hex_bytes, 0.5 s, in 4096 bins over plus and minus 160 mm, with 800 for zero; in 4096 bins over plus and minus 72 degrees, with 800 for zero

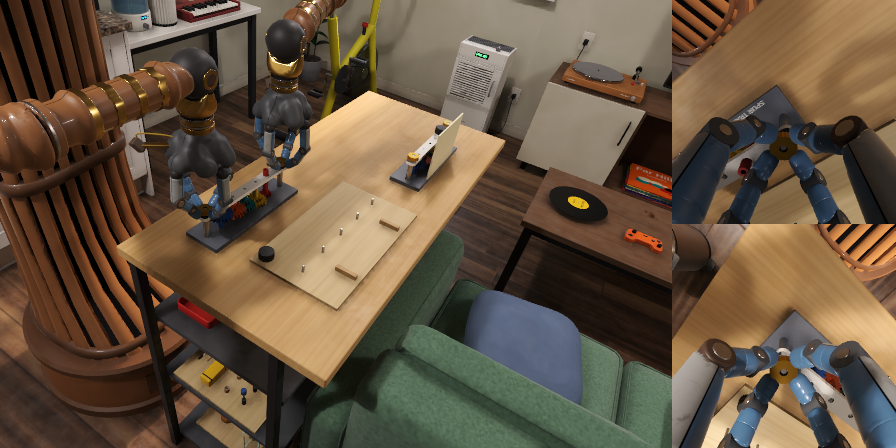R -202 608 753, 0 100 0, 58 0 81, 24, tips 0 -22 178, 22 0 178, 0 22 178, -22 0 179. L -66 609 964, 0 100 0, 40 0 92, 24, tips 0 21 179, 22 0 179, 0 -22 179, -22 0 178. Camera 703, 7 64 77, 99 -11 0

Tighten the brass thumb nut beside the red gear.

8028098017FF800DC7F348008008008008008008008008008008008007FF8048038067FEDC7F3E800800800800800800800800800800800800
